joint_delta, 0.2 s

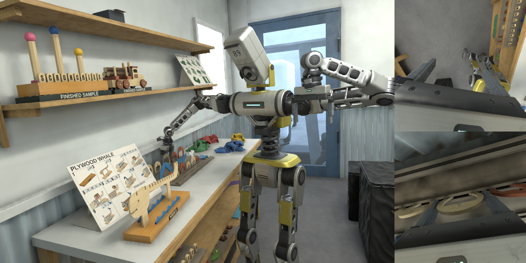R joints 80 113 -121 81 -88 41 40, 133 -698 57, 7 -20 -98, -94 -34 0, 99. L joints 163 85 -124 131 -59 115 -129, 249 328 390, 0 0 -100, 0 -100 0, 110. Torso joints 478. Base. Camera 1206 692 553, -70 -69 -18, -69 72 -9

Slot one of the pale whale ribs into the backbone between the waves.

R484520545522490529503490 L500501500500500501500500 B500500500
